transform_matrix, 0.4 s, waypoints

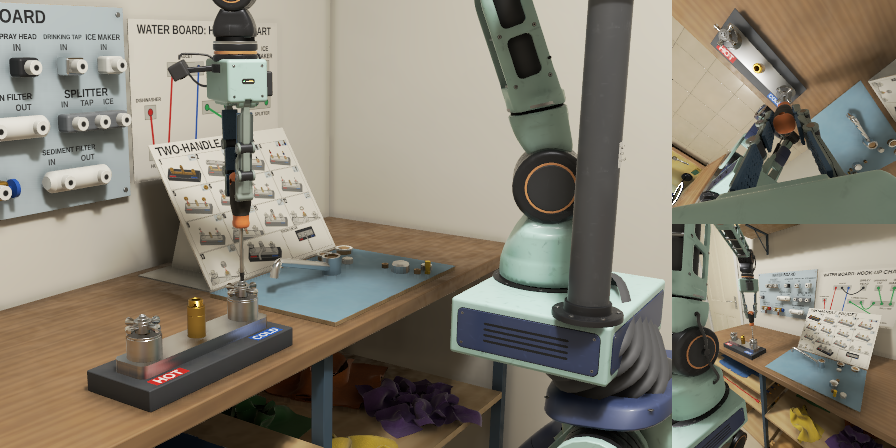R 418 238 255, 0 0 -100, 88 -47 0, 31. Base. Camera -403 1182 467, 55 -81 -21, -82 -57 1
matrix: 0.474 0.880 -0.004 0.418 0.880 -0.474 -0.005 0.238 -0.006 -0.002 -1.000 0.255; gripper: 0.031
base: 0.000 0.000 0.000

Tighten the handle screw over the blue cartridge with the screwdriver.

matrix: 0.942 0.337 -0.008 0.420 0.337 -0.942 -0.003 0.238 -0.009 0.000 -1.000 0.251; gripper: 0.000
